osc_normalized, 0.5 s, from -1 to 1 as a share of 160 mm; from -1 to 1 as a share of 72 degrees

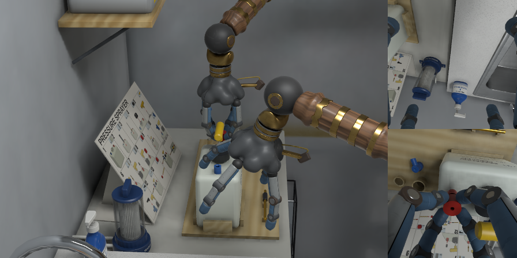R 614 234 233, -1 0 -100, 22 97 0, 23, tips 0 -21 179, 21 0 179, 0 22 179, -22 0 179. L 402 543 268, 36 5 -93, -91 23 -35, 195, tips 0 110 179, 110 0 179, 0 -110 179, -110 0 179. Base. Camera -191 1672 1084, 47 -76 -45, -86 -52 -3

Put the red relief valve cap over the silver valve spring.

[0.001, 0.001, -0.107, -0.003, -0.004, -0.006, 0.91, 0.000, 0.000, 0.000, 0.000, 0.000, 0.000, 0.000, 0.000, 0.000, 0.000, 0.000, 0.000, 0.000, 0.000, 0.000, 0.000, 0.000, 0.000, -1.00, 0.000, 0.000, 0.000, 0.000, 0.000, 0.000, 0.000, 0.000, 0.000, 0.000, 0.000, 0.000, 0.000, 0.000, 0.000]
